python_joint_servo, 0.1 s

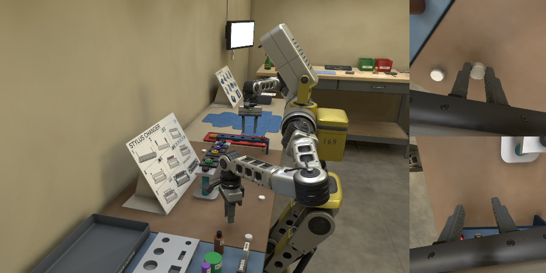R joints 112 74 -99 139 108 -88 -36, 278 -225 159, -2 13 -99, 98 18 0, 45. L joints 107 103 -118 138 -101 85 66, 250 363 48, 0 0 -100, 50 -86 0, 24. Torso joints 403. Base. Camera 63 1332 707, 26 -90 -35, -96 -27 0
right.servo_j([1.961, 1.298, -1.722, 2.430, 1.885, -1.530, -0.623])
right.gripper.move(0.045)
left.servo_j([1.875, 1.790, -2.062, 2.401, -1.758, 1.492, 1.160])
left.gripper.move(0.024)
torso.move(0.403)
base.move(0.000, 0.000, 0.000)

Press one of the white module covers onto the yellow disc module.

right.servo_j([1.953, 1.543, -1.705, 2.466, 1.889, -1.626, -0.841])
left.servo_j([1.875, 1.790, -2.062, 2.401, -1.758, 1.492, 1.161])
left.gripper.move(0.000)
